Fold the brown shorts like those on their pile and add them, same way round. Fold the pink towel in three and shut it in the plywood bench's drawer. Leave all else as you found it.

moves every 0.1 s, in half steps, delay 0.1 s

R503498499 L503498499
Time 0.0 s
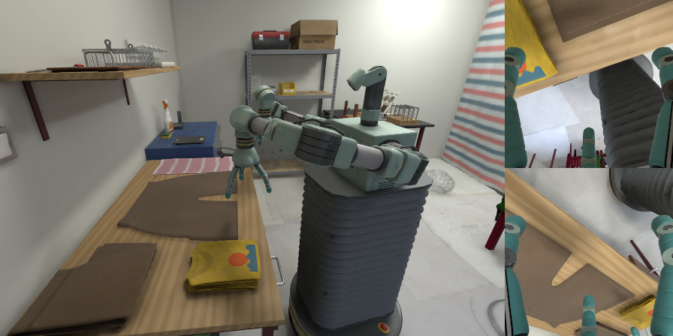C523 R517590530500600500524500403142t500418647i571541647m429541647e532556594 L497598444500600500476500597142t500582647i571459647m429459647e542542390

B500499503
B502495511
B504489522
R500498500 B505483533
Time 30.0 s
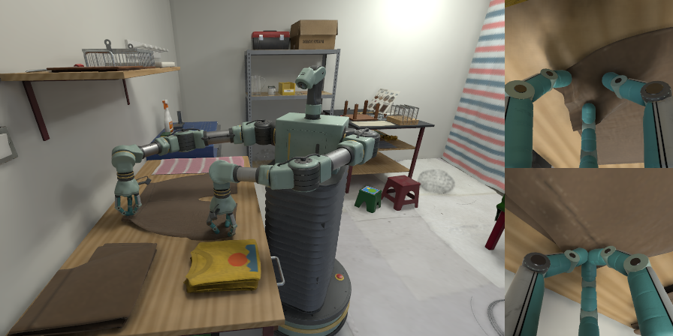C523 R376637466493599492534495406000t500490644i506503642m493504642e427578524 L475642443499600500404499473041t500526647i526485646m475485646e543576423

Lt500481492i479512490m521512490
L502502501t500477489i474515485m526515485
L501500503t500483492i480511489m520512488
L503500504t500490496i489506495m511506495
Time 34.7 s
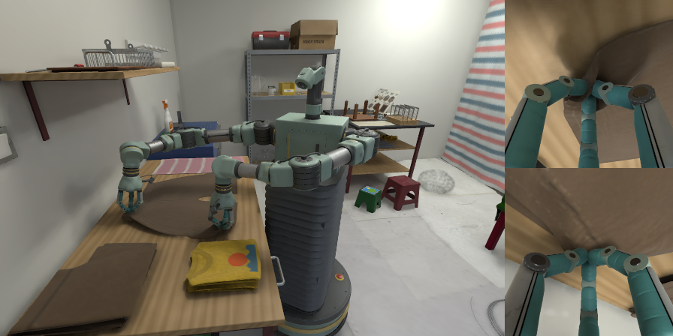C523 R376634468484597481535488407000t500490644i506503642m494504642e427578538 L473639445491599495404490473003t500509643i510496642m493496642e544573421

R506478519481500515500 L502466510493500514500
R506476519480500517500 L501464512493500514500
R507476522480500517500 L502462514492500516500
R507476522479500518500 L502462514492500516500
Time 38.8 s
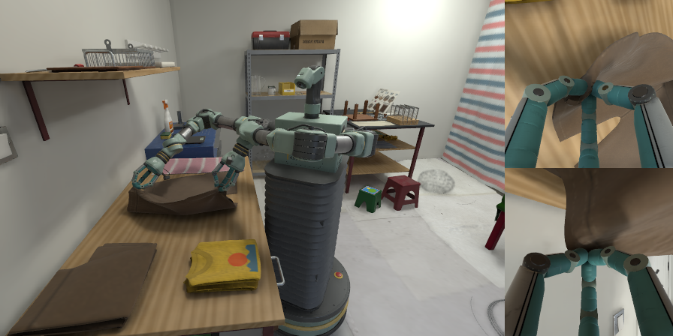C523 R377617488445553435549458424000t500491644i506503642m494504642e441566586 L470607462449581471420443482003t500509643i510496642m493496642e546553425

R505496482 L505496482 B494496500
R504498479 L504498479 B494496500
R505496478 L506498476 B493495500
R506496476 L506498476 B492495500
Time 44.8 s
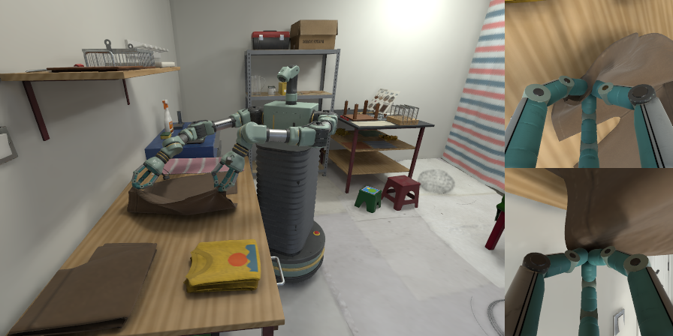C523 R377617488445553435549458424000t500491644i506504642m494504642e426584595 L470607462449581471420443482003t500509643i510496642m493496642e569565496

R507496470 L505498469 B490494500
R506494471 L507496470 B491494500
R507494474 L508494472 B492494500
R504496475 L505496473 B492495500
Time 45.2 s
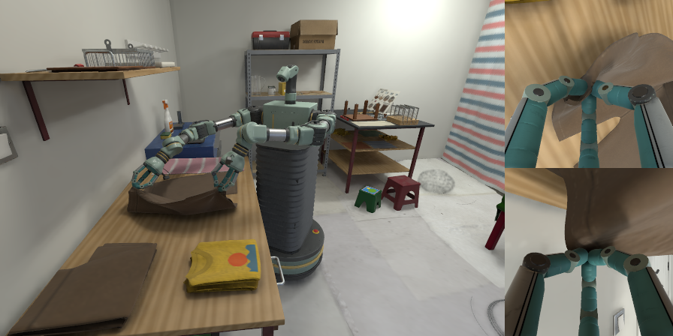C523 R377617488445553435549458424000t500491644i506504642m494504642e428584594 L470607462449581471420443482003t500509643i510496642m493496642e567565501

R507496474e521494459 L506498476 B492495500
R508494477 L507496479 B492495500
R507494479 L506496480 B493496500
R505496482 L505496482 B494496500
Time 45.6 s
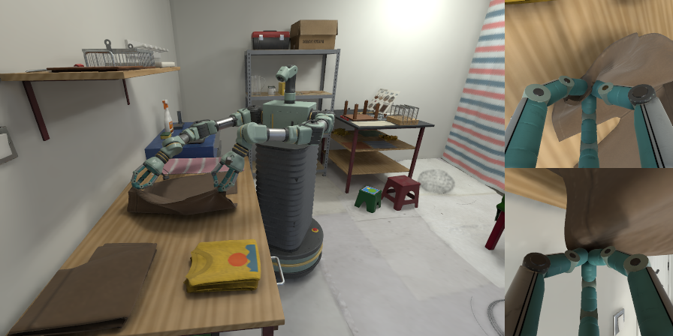C523 R377617487445553435549458424000t500491644i506504642m494504642e430583593 L470607462449581471420443482003t500509643i510496642m493496642e565566506

R506496480 L506498480 B494496500
R505498482 L505498482 B494496500
R505496487 L505496487 B495497500
R506494488 L506496488 B496497500
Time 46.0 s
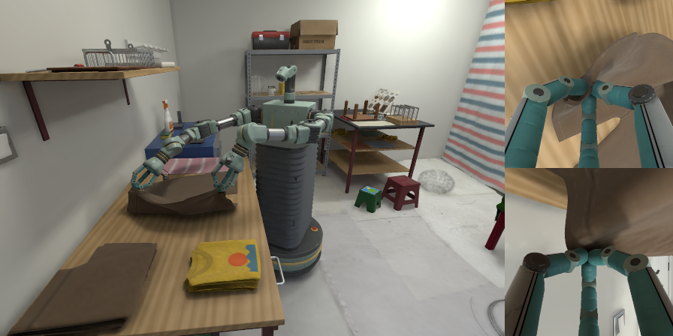C523 R377617487445553435549458424000t500491644i506504642m494504642e432583592 L470607461449581471420443482003t500509643i510496642m493496642e563566510

R506494489 L506496488 B496498500
R506496489 L506498489 B496498500
R506496492 L505496494 B497498500
R505496494 L505496494 B498498500
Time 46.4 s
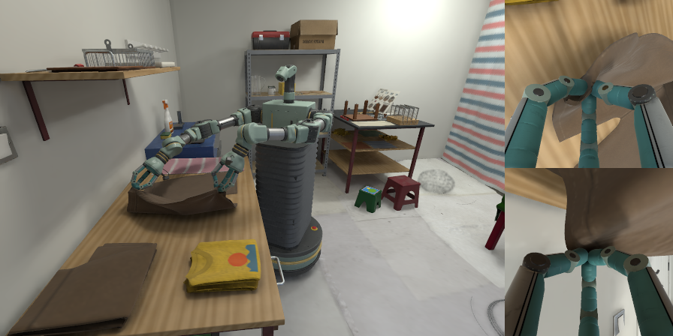C523 R377617487445553435549458424000t500491644i506504642m494504642e434583592 L470607461449581471420443482003t500509643i510496642m493496642e562566512

B498499500
R504496497 L504498497
L505496498 B499499500
R506494501
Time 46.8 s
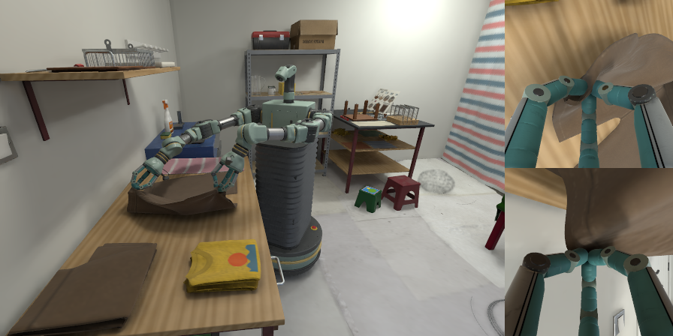C523 R377617486445553435549458424000t500491644i506504642m494504642e435583591 L470607461449581471420443482003t500509643i510496642m493496642e561566513

hold
hold
hold
hold
hold
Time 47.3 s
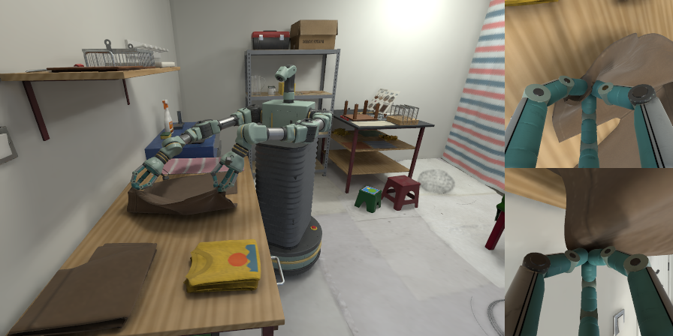C523 R377617487445553435549458424000t500491644i506504642m494504642e435583591 L470607461449581471420443482003t500509643i510496642m493496642e561566513

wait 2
R505492507 L503488515
R503488511499498497500 L503480524498500499500
R504484513 L505472534
R503484515500498496500 L505470539496498498500
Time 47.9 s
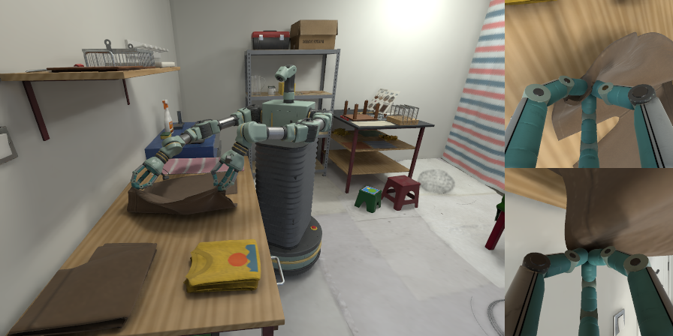C523 R377617487446553435549457424000t500491644i506504642m494504642e434583592 L470605463449581471419443482003t500509643i510496642m493496642e563564512

R505484516500498496500 L504470540496498498500
R502484517500498496500 L504470540496498498500
R502484517500498496500 L503468542496498498500
R504484518500498496500 L502468544
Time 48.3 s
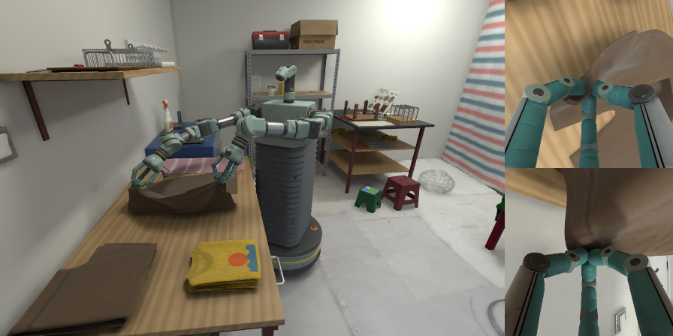C523 R377615489448555434549456425000t500491644i506504642m494504642e432582595 L470601469451581469419444483003t500509643i510496642m493496642e565561512

R503484520500498496500 L503470547496498498500
R503484520500496496500 L504470547496498498500
R503486520498496495500 L504472549496498498500
R503486520498498495500 L503472551496498498500
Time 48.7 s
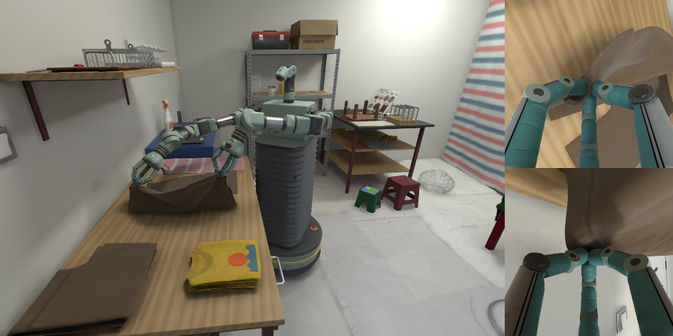C523 R377613492450556434549455425000t500491644i506504642m494504642e430581598 L470597476452581467419444483003t500509643i510496642m493496642e567557511

R502488522498498495500 L503474554496498498500
R501488523501498494500 L503476558497498496500
R500488525501498494500 L502478560496500495500
R500488525501496494500 L502478564496500495500
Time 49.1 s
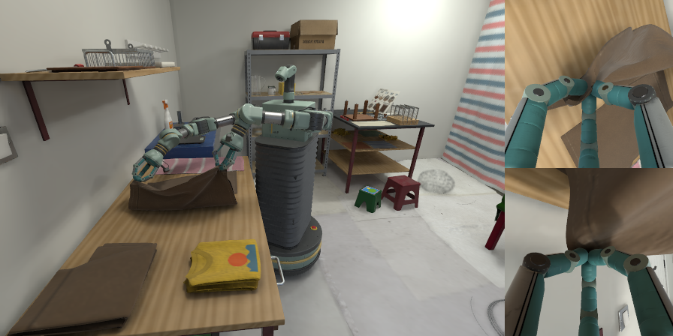C523 R376612495453558433548453426000t500491644i506504642m494504642e428580602 L470593484453581465418445483003t500509643i510496642m493496642e567553512

R502490526501496494500 L502478569496500495500
R500490530 L501478571496498495500
R499490531501498494500 L502480573
R501490532499498493500 L501482575497498496500
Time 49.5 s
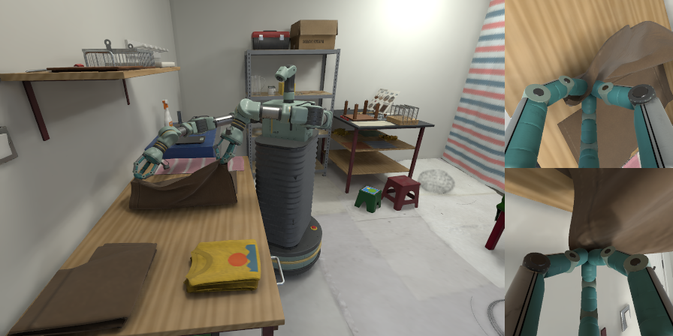C523 R376611499456559433547452426000t500491644i506504642m494504642e426579606 L469590494455581462417447484003t500509643i510496642m493496642e566548514

R498490533499498493500 L503482576497498494500
R501492532499496493500 L502486578497498494500
R499494536501496494500 L502488578497498494500
R501496537502496492500 L502494578498498495500
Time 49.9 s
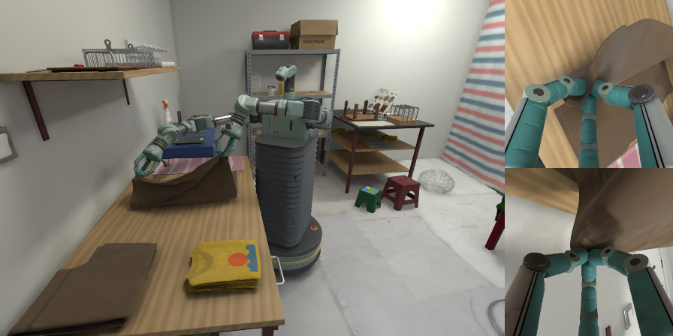C523 R375610504459561432547450427000t500491644i506504642m494504642e424579611 L469588506458582460415449484003t500509643i510496642m493496642e563544517

R498498538505498491500 L500500577500498496500
R500502538505498491500 L500508577503500495500
R497506539505498491500 L499516579503500495500
R499510540506496489500 L499522579503500495500
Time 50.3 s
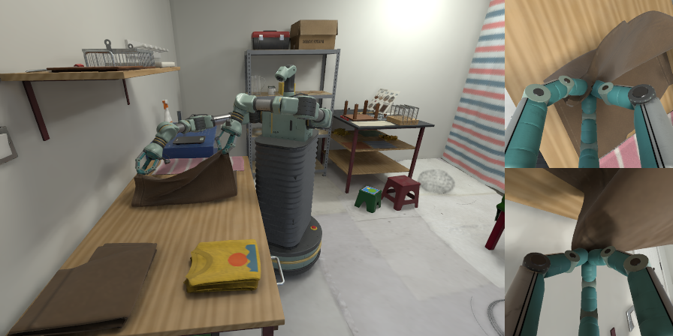C523 R375611510463564433545449427000t500491644i506504642m494504642e422579616 L469590518461583461414452483003t500509643i510496642m493496642e559541520

R498514542506496489500 L499526579503500495500
R498516542507496490500 L500530574505500496500
R499518540507498490500 L500534572505500496500
R499518540505498491500 L501536568505500496500
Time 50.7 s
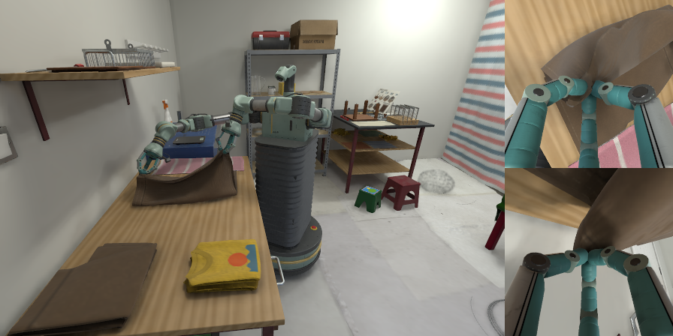C523 R374614516468568434544449426000t500491644i506504642m494504642e420579620 L468594529463585462413454482003t500509643i510496643m493496642e555542523

R498518538505498491500 L500536565503500495500
R498516538505498491500 L500536561503500495500
R500514534506498492500 L501536559503500495500
R501514532506498492500 L501536555505500496500
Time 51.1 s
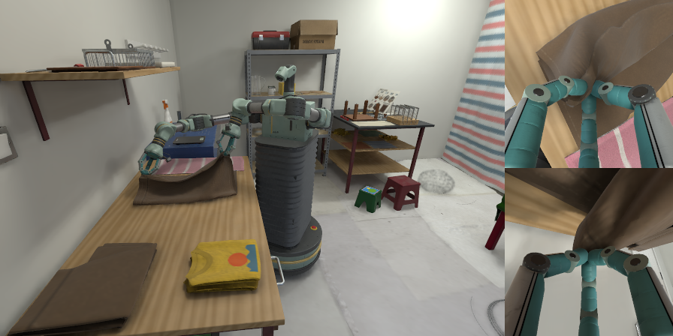C523 R374618522472572436542449425000t500491644i506504642m494504642e419580624 L468601539465586463412457482003t500509643i510496643m493496642e549543526

R500516530508498493500 L501536550505498496500
R501516528508498493500 L502536548505498496500
R499516527507498495500 L501536546503500495500e469530516
R500516525505500494500 L502538544503500495500
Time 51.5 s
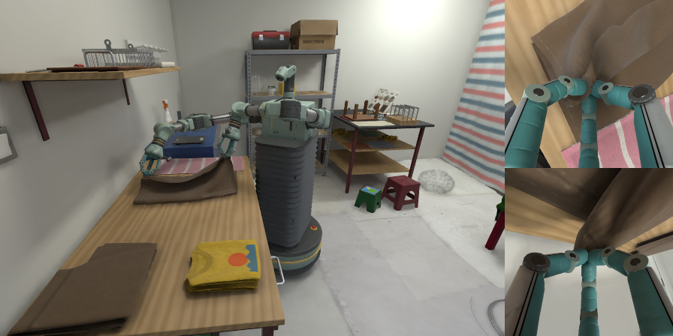C523 R373621526476575439541451423000t500491644i506504642m494504642e419580626 L468607547468588465411460480003t500509643i510496643m493496642e545546528

R500516525505500494500 L501538541
R501516523505500494500 L501538537504500497500
R501514523507498495500 L502538535504500497500
R501514521506498497500 L503538533505500496500
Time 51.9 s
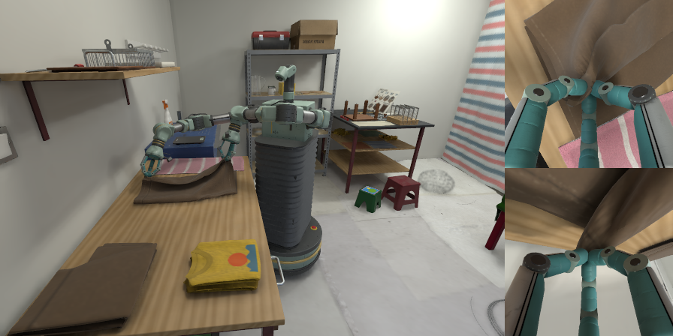C523 R373624530478578441540452422000t500491644i506504642m494504642e419580627 L467613553470589466410462479003t500509643i510496643m493496642e541551530

R501512519505498496500 L501536532
R501514519505500496500 L502538530502500496500
R501514519505500496500 L500538530502500496500
R501514519505500496500 L502536526502500496500
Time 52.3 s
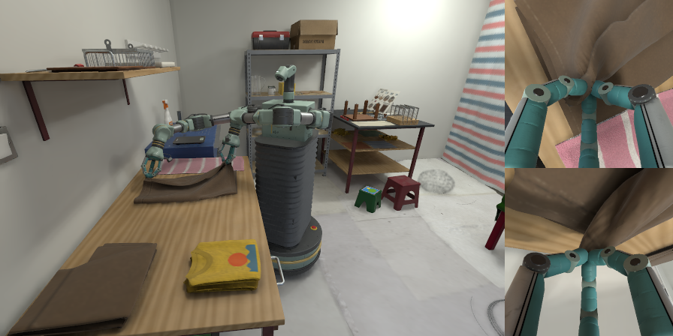C523 R373627532481580443539453421000t500491644i506504642m494504642e419581628 L467619557472590468409464479003t500509643i510496643m493496642e538555533

R502512517505498496500 L502536526
R502512514505498496500 L503534524504500497500
R503508511 L502526517
R503504506
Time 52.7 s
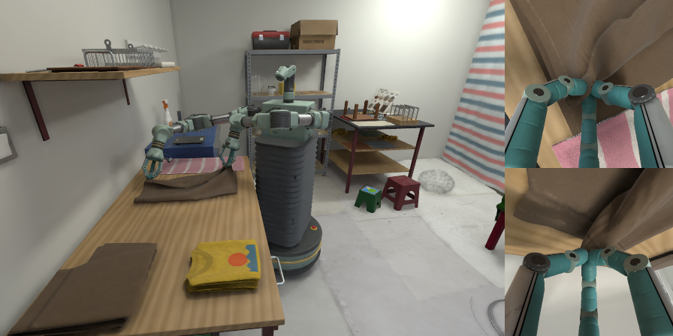C523 R372629535483581445538454420000t500491644i506504642m494504642e419581629 L467625561473591469409466478003t500509643i510496643m493496642e536558534

hold
Li476512483
hold
L504496502
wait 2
R502496501
hold
L504496502
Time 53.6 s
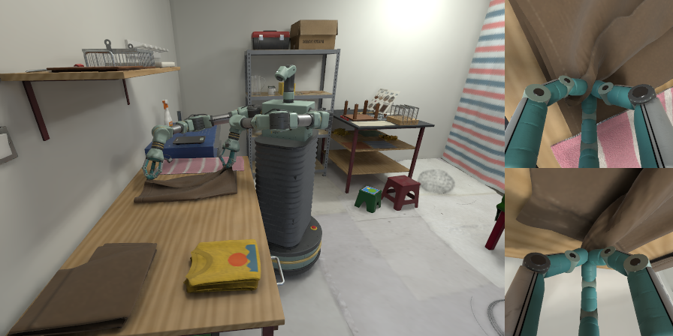C523 R372630535483582445538454420000t500491644i506503642m494504642e419581628 L467626561473591469408466478003t500509643i510496643m493496642e535559534

R502494501
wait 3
R502500505 L502502505498500499500
R500502509498500499500 L502508510
R497506514496500495500 L502516514
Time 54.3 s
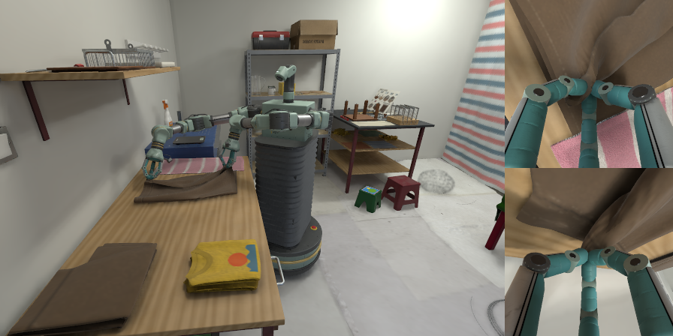C523 R372630535483582445538454420000t500491644i506504642m494504642e419582629 L467626562474591469408466478003t500509643i510496643m493496642e535559535

R497508519494498495500 L502520517498498499500
R496510521492498494500 L501524519497498496500
R495510522491498495500 L501526521
R495512522491498495500 L500528525497500496500
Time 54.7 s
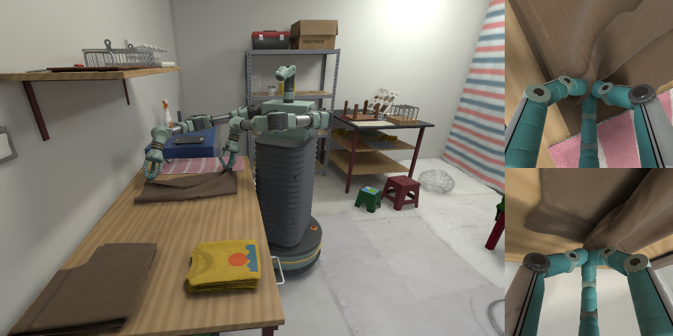C523 R371632538486580442538450422000t500491644i506503642m494504642e418583631 L467630564475591468408467478003t500509643i510496643m493496642e533561537

R495512522492498494500 L500528525
R496512521492496494500 L500526525499500497500
R496510521 L502526522
R497510519493498496500 L501522519498498499500
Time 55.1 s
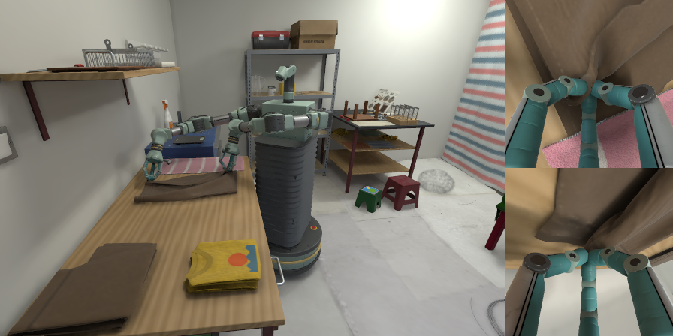C523 R370634541490578438537445425000t500491644i506503642m494504642e418585634 L467635568477591467408469478003t500509643i510496643m493496642e530564540

R498508517495498497500 L501518516498498499500
L501512512498500499500
hold
R503498504498500499500
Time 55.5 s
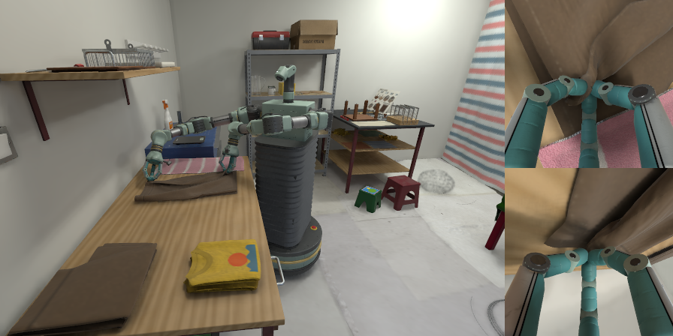C523 R369636543491577436537443427000t500491644i506503642m494504642e418587636 L467638570477591466407469478003t500509643i510496643m493496642e529566542

L504498502
hold
hold
L503496504
R504494502t500518489m522487483
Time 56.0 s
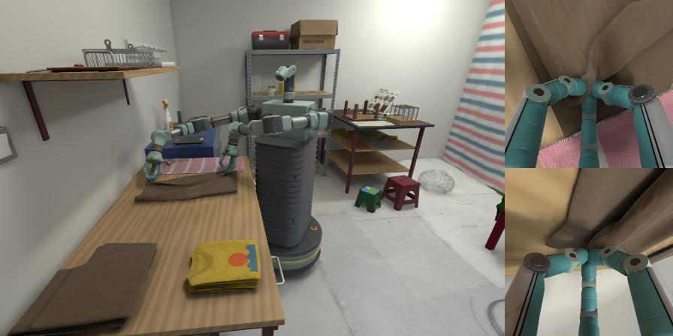C523 R369636543492576436537443427000t500491644i506503642m494504642e418587636 L467638570477591466407469478003t500509643i510496643m493496642e528566542

R504492502 L504494505
Rt500515491i482489486m519489486 Lt500484491i478511485m519511485
R504492502t500512493i486492490m515491490 L504494505t500487493i482509489m516509489
R503492504t500510495i488493492m512493492 Lt500489494i483508490m514508490
Rt500506497i493496496m508495496 L504494505t500493496i488505494m510505494
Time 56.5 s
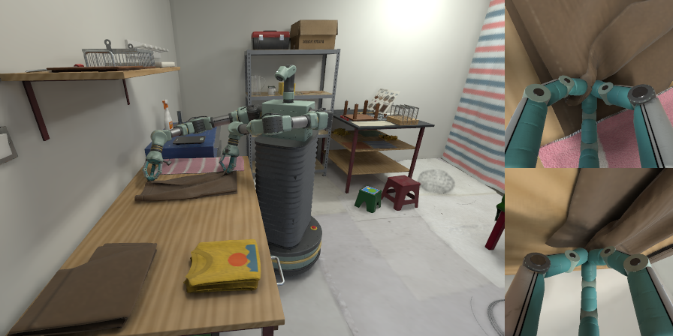C523 R369635543492576436537443427000t500490644i506503643m493504643e418587636 L467637571477591466407469478003t500509643i510496643m493497643e528565542

R503492504t500498500i502502501m498501501 Lt500503500i499499500m498498500
Rt500492502i509506503m491505503 L504494505t500510503i507495503m491494504
R501492503t500491502i511507504m490506503 Lt500511503i508494503m489493504
Rt500491502i510506503m490506503 L503494504t500511503i510493503m488492504
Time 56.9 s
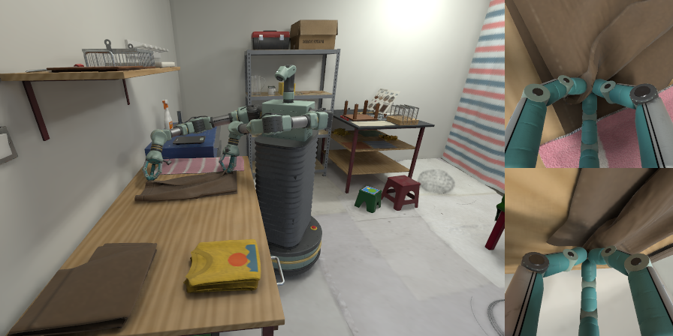C523 R369635543492576436537443427011t500485645i511507645m489507645e418586636 L467637571477591466407469478014t500516645i514493645m487493645e528565543

R504492502 L503494504t500505501i505496501m494496501
R504492502t500496500i504502500m496502500 Lt500504500i504497500m496497500
Rt500497500i504502500m497502500 L504496505t500503500i503499500
R503492504t500496500m497502500 L504496505t500504500i504498500m497498500
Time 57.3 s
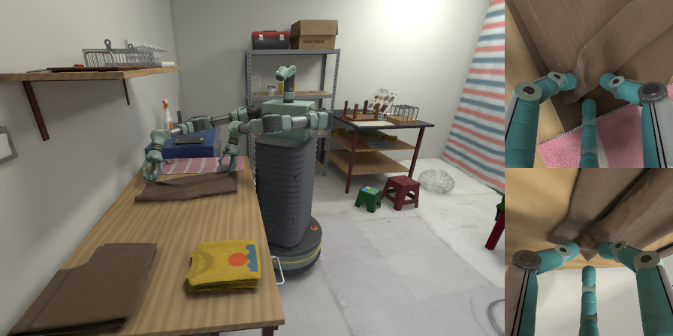C523 R369634543492576436537443427028t500477646i519511646m481511647e418586636 L467637571477591466407469478033t500524647i521488646m479488647e528565543

Le500508500
Rt500499500 L504494502m498499500
L504496502
hold
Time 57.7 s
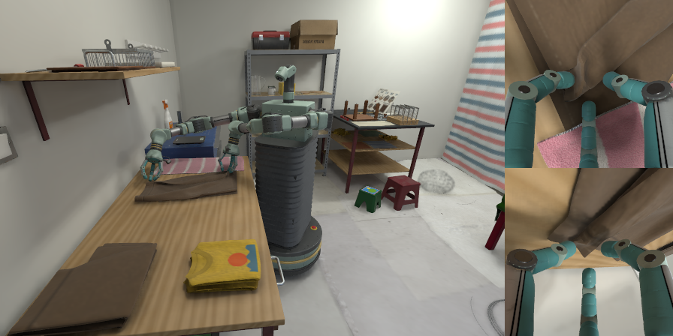C523 R369634544492576436537443427034t500475647i521512647m478513647e418586637 L467637572477591466407469478039t500527647i524486646m476486647e528565543

hold
R503486504502500501500t500498500i502501500m498501500 L505486498t500502500i502499500m498499500
R503478506504500500500t500496500i504502500m496502500 L509476496501500503500t500504500i503498500m497498500
R507468508506502501500 L514466491503500504500t500504500i503498500m497498500
